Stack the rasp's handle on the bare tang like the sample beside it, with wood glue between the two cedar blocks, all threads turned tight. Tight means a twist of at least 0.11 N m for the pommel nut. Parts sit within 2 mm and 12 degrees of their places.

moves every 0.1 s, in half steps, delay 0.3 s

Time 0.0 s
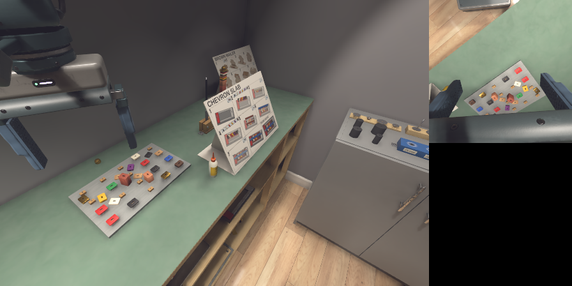C539 R453550303500600500408500461110e505464239

hold
B496500501
B485500504
B470500508
B455499513
B445499516
B438499517
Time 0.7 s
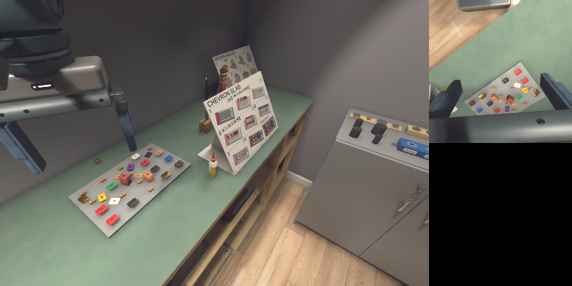C539 R453551301500600499408500461110e506464237

B437499515
B440499515
B447499514
B457500511
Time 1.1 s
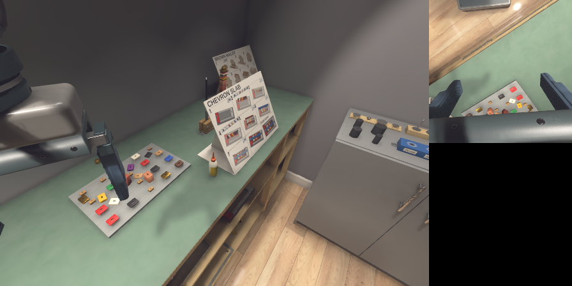C539 R460550273500600500410500456110e516464211

B471500507
B487500503
B498500499
B502500492
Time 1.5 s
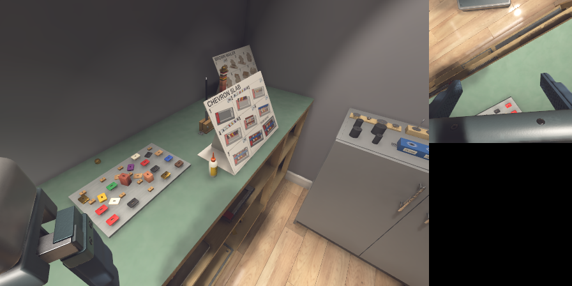C539 R465550254500600500411500454110e522464196

B501500484
B500500476
R502500500 B499500469
B500500462
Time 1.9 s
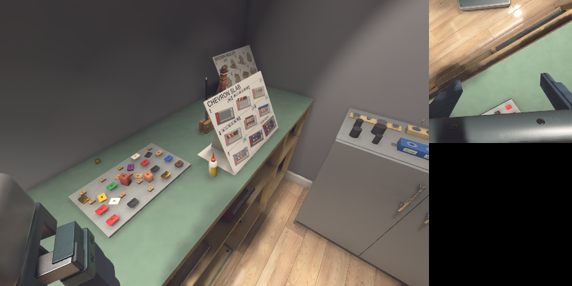C539 R467550255500600500411500455110e524464194

B500500456
B500500451
B499500446
R502498500 B500500441
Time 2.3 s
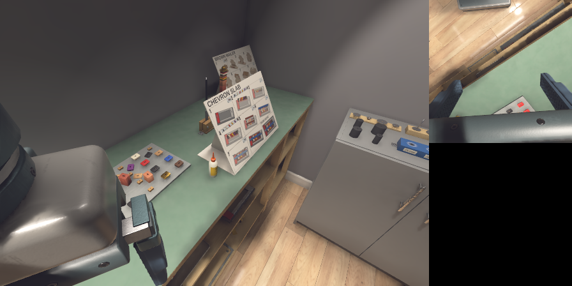C539 R474550261500600500407500463110e526464195

B500500435
B500500430
B500500425
B500500422
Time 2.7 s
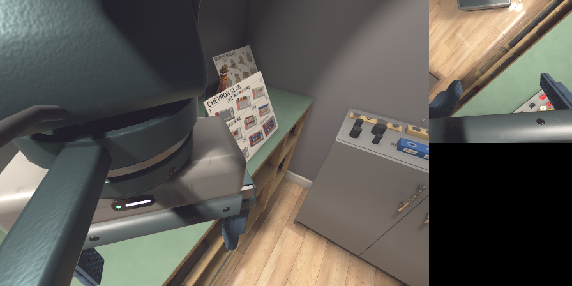C539 R493550271500600500402500480110e532464198

B500500418
B500500415
R502500500 B500500413
B500500411
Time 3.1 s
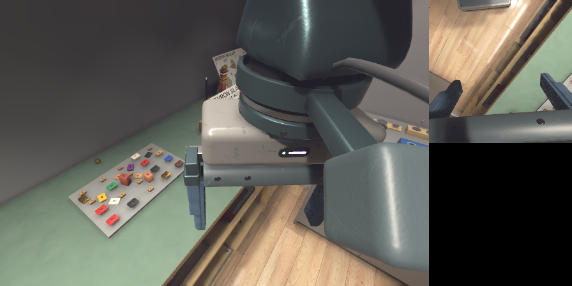C539 R517550280500600500400500501110e539464199

B500500409
B500500408
B500500408
B500500409
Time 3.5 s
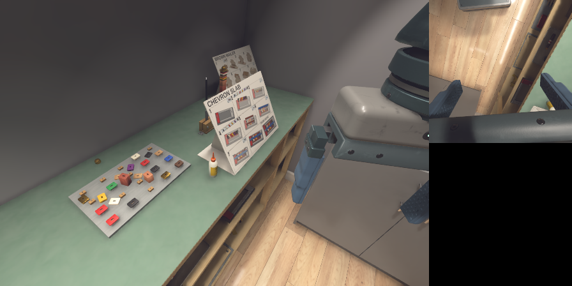C539 R542550283500600500403500523110e545464200

B500500409
B500500410
B500500412
B500500415
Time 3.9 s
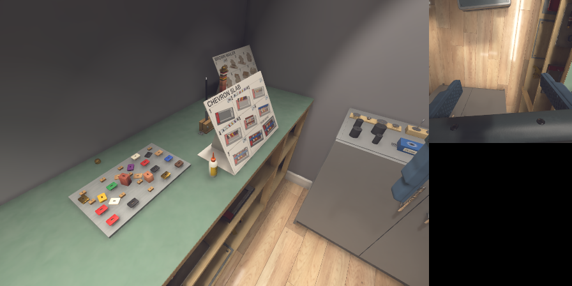C539 R572550279500600500412500547110e554464198

B500500418
B500500421
B500500425
R498500500 B500500430
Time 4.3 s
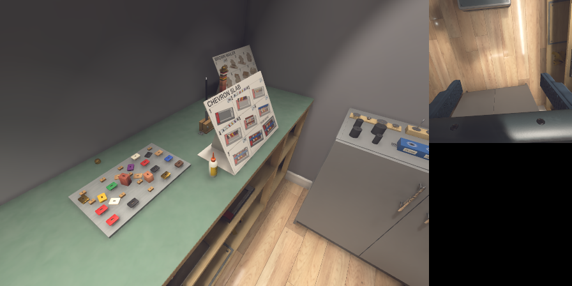C539 R599550269500600500426500567110e561464194

B500500435
B500500440
B500500446
B500500452
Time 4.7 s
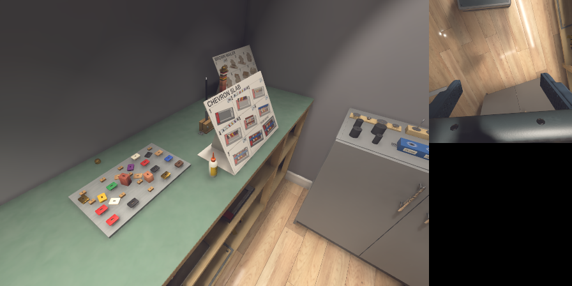C539 R620550253500600500443500582110e568464189

B500500458
B500500464
B500500470
R500500502 B500500477
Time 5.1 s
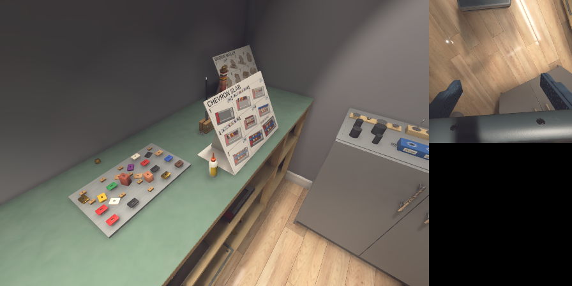C539 R632550242500600500456500590110e571464185

B500500484
R498500502 B500500491
hold
hold
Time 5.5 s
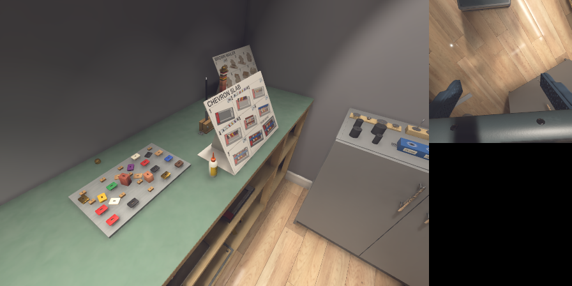C539 R637550236500600500462500592110e572464183

hold
hold
B501500502
B504500507
B507500513
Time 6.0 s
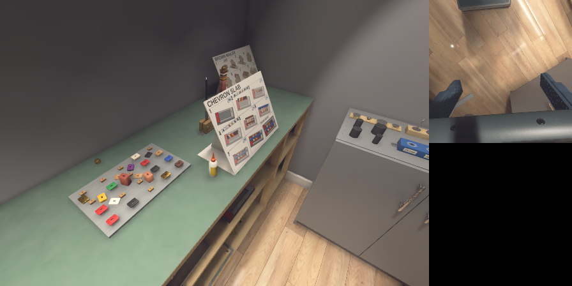C539 R637550235500600500463500593110e572464183

B510500520
B513500525
B516500530
R500500502 B518501536
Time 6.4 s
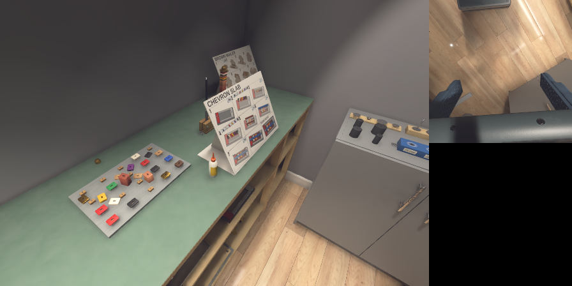C539 R638550238500600500460500592110e574464185

B521501541
B524501546
B527501549
B529501555
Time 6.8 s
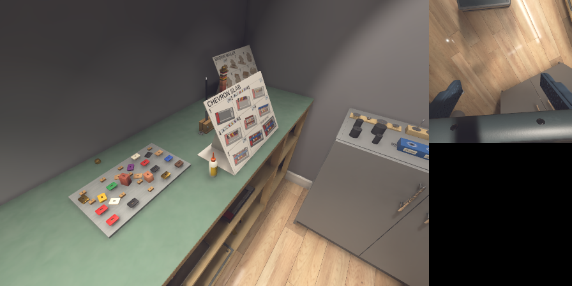C539 R636550250500600500451500587110e578464191

B532502560
B534502564
B536502568
B537503570
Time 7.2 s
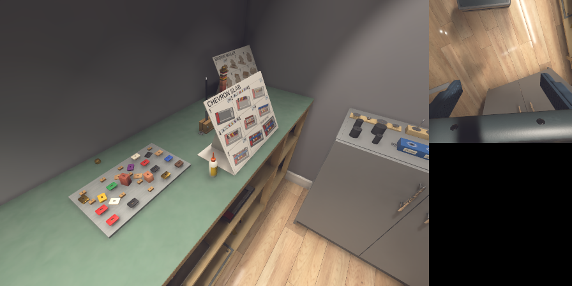C539 R634550266500600500440500580110e583464198

R498500500 B540503575
R498500502 B542503578
B543503580
B544504584
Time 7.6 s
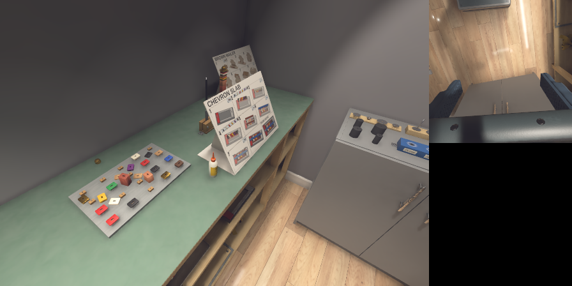C539 R624550292500600500424500565110e590464215

B545504586
B547504587
B547504587
B548505589
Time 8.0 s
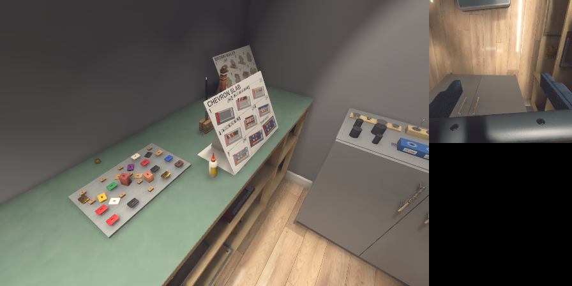C539 R610550313500600500412500548110e593464229

B548505591
B549505590
B549505589
B549505589
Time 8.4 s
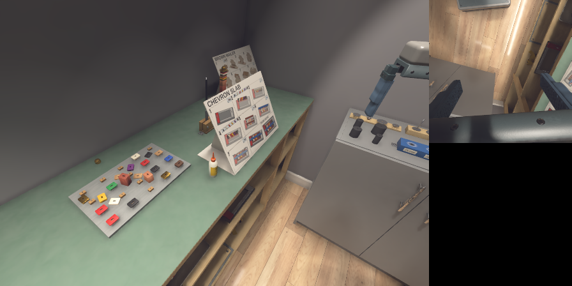C539 R585550337500600500402500521110e592464254

B548505590
B548505588
B547505587
B547504585
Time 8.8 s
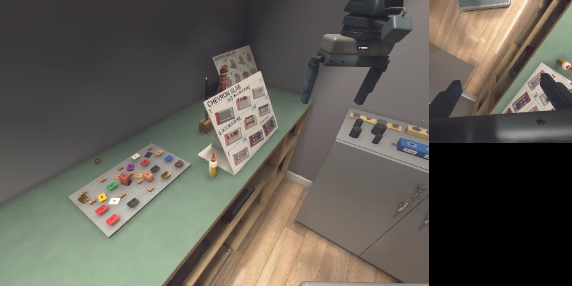C539 R560550351500600500400500498110e587464269

B545504584
B544504582
B542504581
B541504576
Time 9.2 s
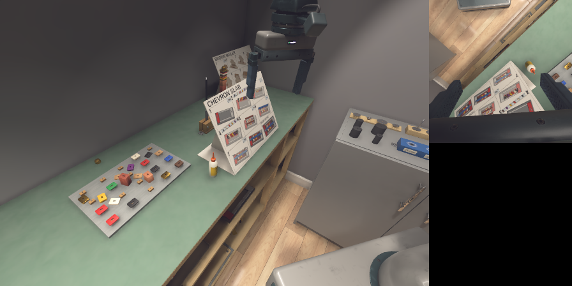C539 R527550359500600500404500470110e573464290

B540504572
B538504568
B536503563
B533503558
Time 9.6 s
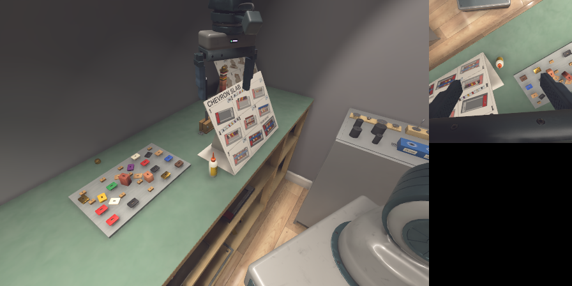C539 R498550358500600500414500449110e560464302

B531503554
B528502550
R502500500 B526502543
B524502538
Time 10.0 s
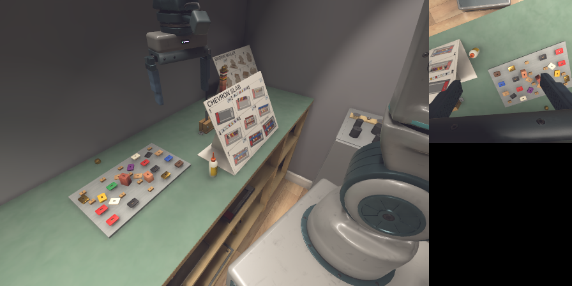C539 R478550354500600500424500435110e550464308

B521502535
B518501529
B515501524
B513501521
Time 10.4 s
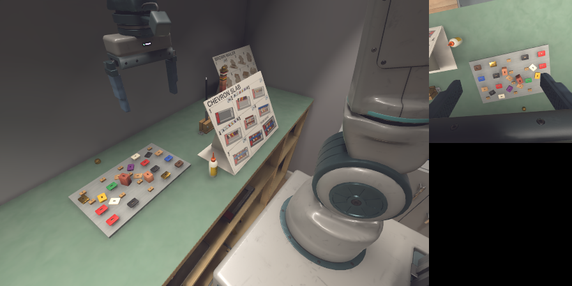C539 R462550348500600500434500425110e539464312

B510501517
R500500502 B507501512
B504501507
hold
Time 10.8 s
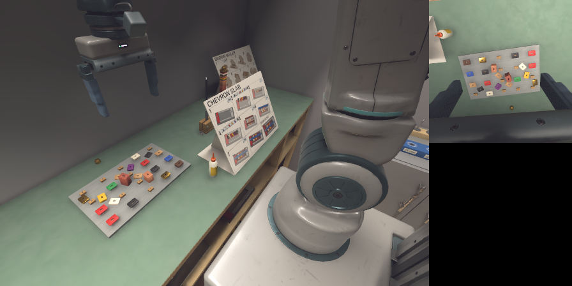C539 R453550343500600500440500420110e531464314

hold
hold
hold
hold
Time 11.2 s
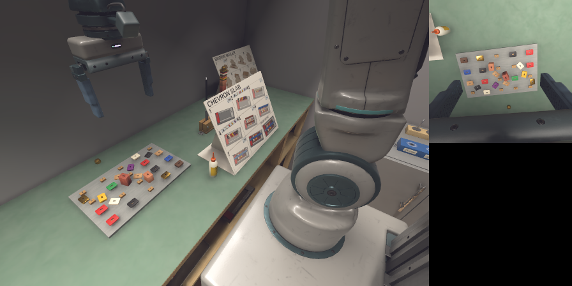C539 R452550344500600500440500420110e530464315

R501512504498494498500 B500500500
R503526510499488496500
R501544518497478494500
R501556522495470491500
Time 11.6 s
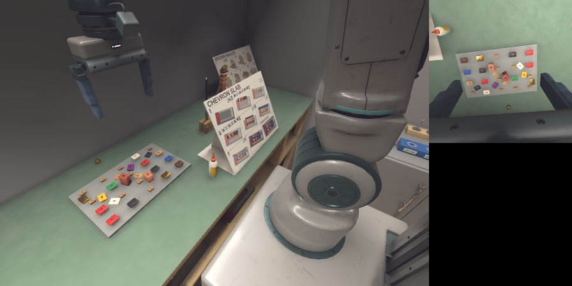C539 R452550343500600500441500419110e530464315

R503562523493466489500
R503562523493464489500
R503560523495464489500
R505558523497464490460
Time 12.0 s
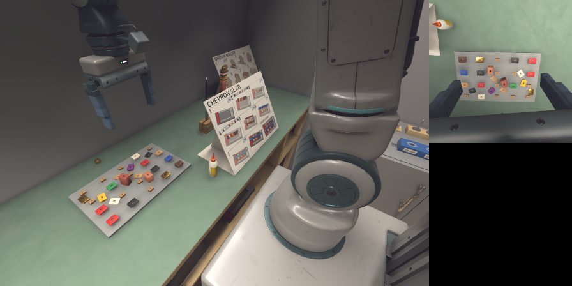C539 R452561347507600497458500409110e523467319

R505558523498464488460
R503556521498462488460
R501556520500462488460
R503554521500464488466
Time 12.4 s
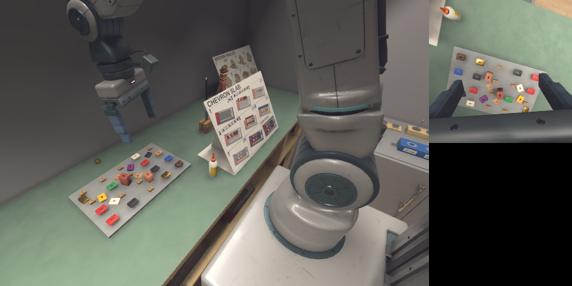C539 R453574352516599497482500402074e514470325

R503554521502464486500
R503552521502464486500
R503552519504462488500
R503552519504462488500
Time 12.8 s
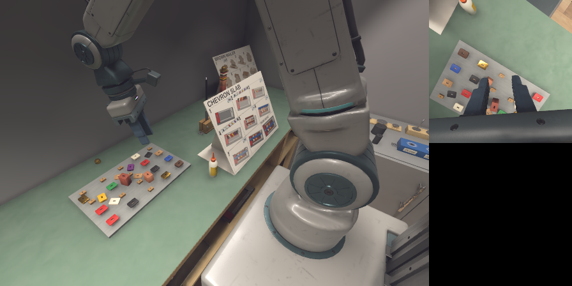C539 R454584356524597501505500400031e507474328

R503554521504464488500
R501556520504464488500
R503556523506464489500
R505554521508462489500
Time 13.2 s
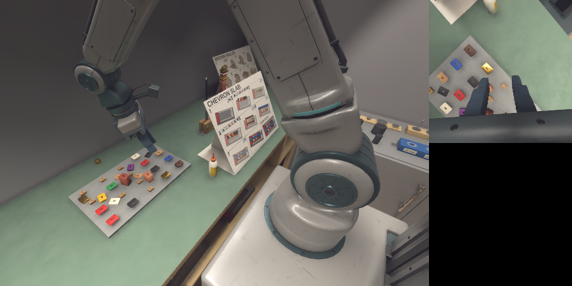C539 R454594360531594511532500405031e499480332

R505556521508462489500
R503558523508464489500
R503562525509464491500
R503564525509464491500
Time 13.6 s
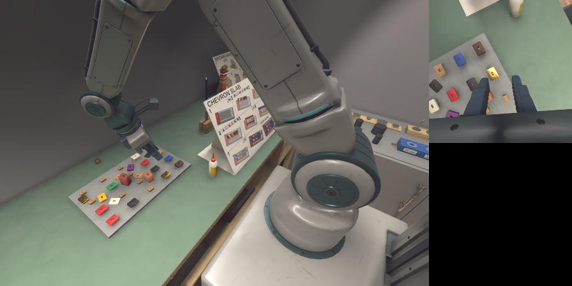C539 R455607365535591525558500419031e489487333

R503564523509464491500
R503562523509468493500
R502554516506480497500
R503540510
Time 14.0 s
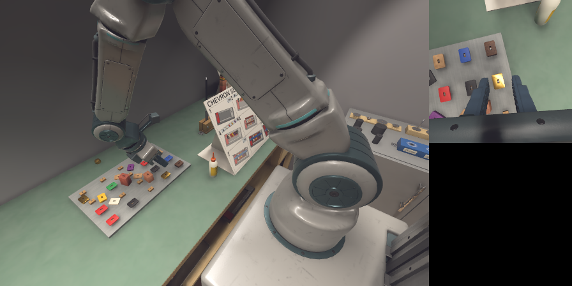C539 R455619369533587537575500433031e483493333

R499522504500498500500
R500508502
hold
hold
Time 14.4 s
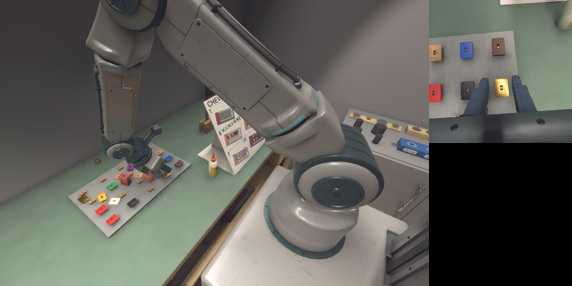C539 R456629372530585544582500443031e476500332

R500512500
R500524498
R500528498
R500524500
R502516500
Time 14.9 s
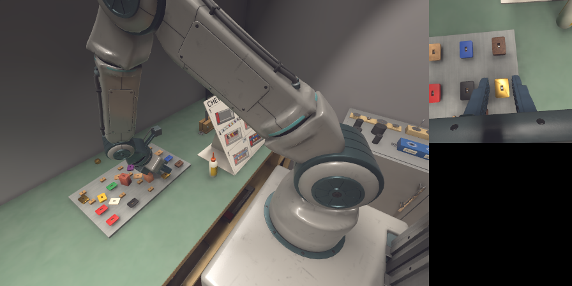C539 R456630372530585544582500443031e475502332

R500510500
hold
R500502500
R500500500500500500484
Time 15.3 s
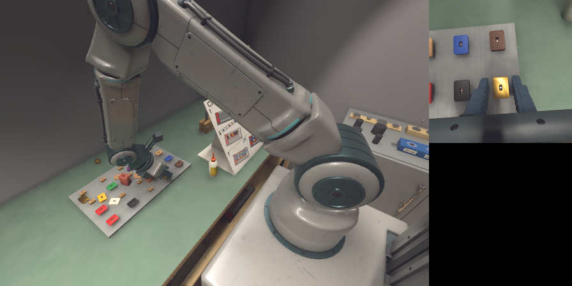C539 R456635372530585543582500443031e472505332

hold
R500500500
hold
hold
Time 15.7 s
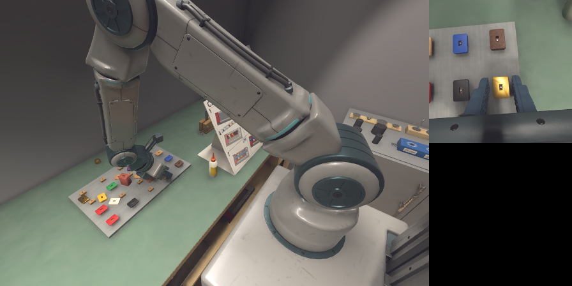C539 R456636372530585544582500443029e472506332

hold
R502482500500500500490
R503460505
R509432521
R516416541500502500500
R526412562
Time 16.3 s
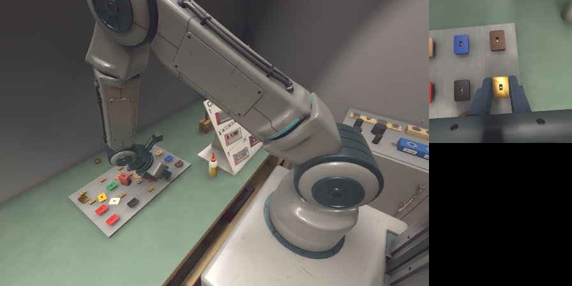C539 R456632372530585544582500443022e474503332

R534420575500502500500
R536428586
R538432590500502500500
R538434592
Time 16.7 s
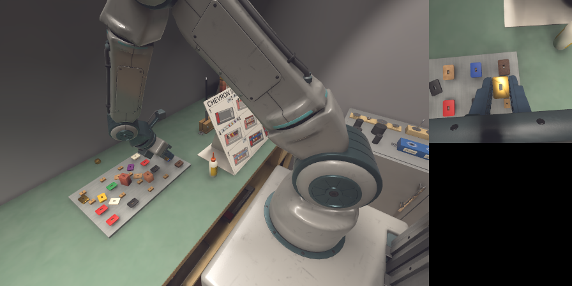C539 R459617381530585543582500443022e482494335

R539434592502502500500
R540434590502502500500
R538434590500502500500
R538434590500502500500
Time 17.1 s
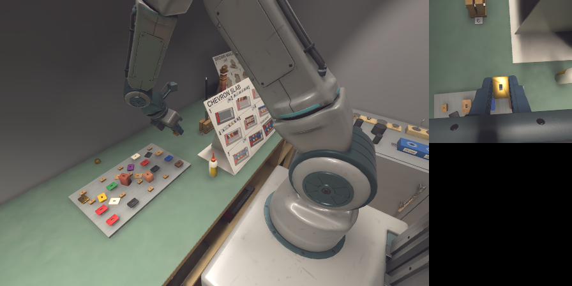C539 R468602402531585543581500442022e496485342

R538436592
R538436590500502500500
R538434590
R538434590502502500500
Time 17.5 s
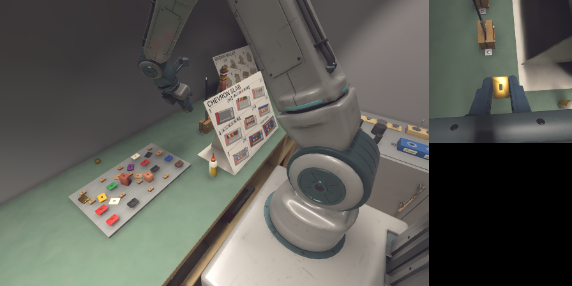C539 R475590418531585542580500440022e503483346

R538436590
R535442584
R530452573500502498500
R521478549
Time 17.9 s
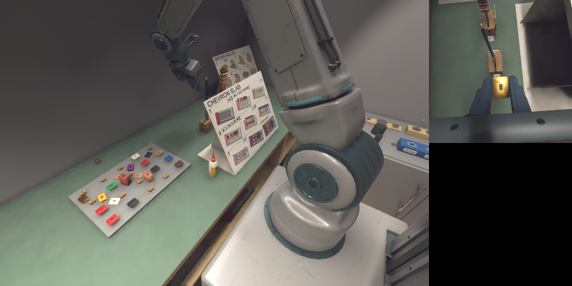C539 R483575439532585542580500439022e511483353

R512502528
R505510511
hold
hold
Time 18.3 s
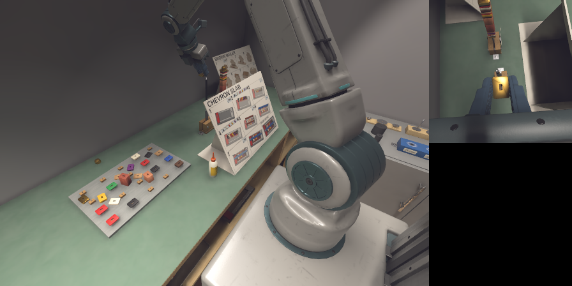C539 R488570450533585542579500439022e513485358

hold
R506502513
R513502524
R514506526
R511508520
